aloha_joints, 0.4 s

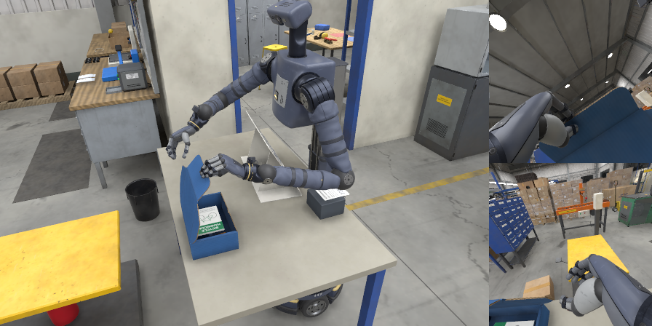R joints 51 27 -65 107 19 -63 107, 585 26 1047, 22 67 -71, 95 -31 0, 31, tips 15 24 125, 21 70 126, 4 70 126, -12 71 121, -27 73 109. L joints -16 20 8 123 40 1 -18, 520 291 1106, 94 -7 -33, -32 4 -95, 0, tips 16 -38 123, 21 -51 124, 6 -51 124, -13 -50 122, -27 -55 109. Torso joints 798. Base. Camera 634 1272 1720, -22 -83 -51, -96 28 -5
[-0.284, 0.356, 0.136, 2.147, 0.698, 0.016, -0.319, 0.00, 0.016, -0.038, 0.123, 0.021, -0.051, 0.124, 0.006, -0.051, 0.124, -0.013, -0.050, 0.122, -0.027, -0.055, 0.109, 0.889, 0.469, -1.131, 1.859, 0.328, -1.097, 1.867, 0.33, 0.015, 0.024, 0.125, 0.021, 0.070, 0.126, 0.004, 0.070, 0.126, -0.012, 0.071, 0.121, -0.027, 0.073, 0.109, 0.798, 0.000, 0.000, 0.000]

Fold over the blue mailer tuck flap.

[-0.261, 0.442, -0.023, 1.947, 0.647, 0.463, -0.266, 0.01, 0.022, -0.078, 0.099, 0.020, -0.029, 0.113, 0.005, -0.041, 0.119, -0.011, -0.042, 0.118, -0.027, -0.052, 0.108, 0.890, 0.467, -1.131, 1.853, 0.330, -1.094, 1.865, 0.32, 0.015, 0.024, 0.125, 0.021, 0.070, 0.126, 0.004, 0.070, 0.126, -0.012, 0.070, 0.122, -0.028, 0.073, 0.109, 0.798, 0.000, 0.000, 0.000]
